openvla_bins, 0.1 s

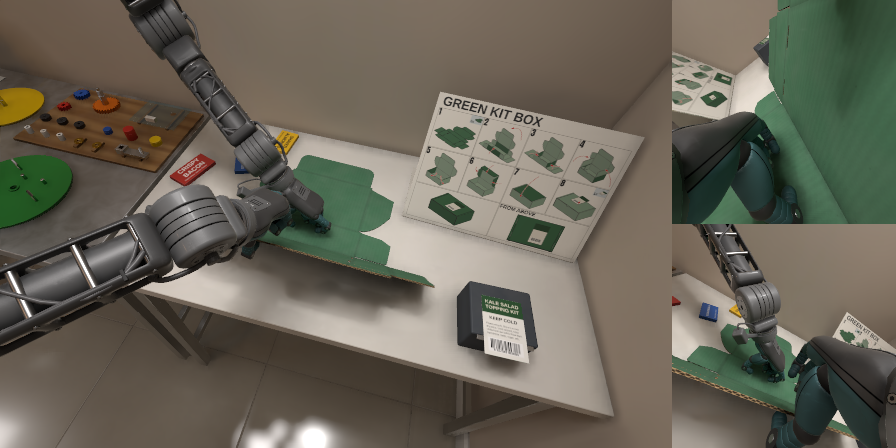R -122 17 591, 0 51 86, 47 -76 45, 31, tips 16 15 107, 16 78 108, 6 43 74, -10 40 66. L -75 14 810, -6 61 79, -96 -26 12, 30, tips 17 -16 107, 16 -78 108, 6 -43 74, -10 -40 66. Base. Camera 1455, 7 -61 -79

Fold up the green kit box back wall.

124 142 129 128 128 128 80 128 128 128 128 128 128 128 128 128 128 128 128 128 128 128 128 128 128 81 127 128 127 128 128 128 128 128 128 128 128 128 128 128 128
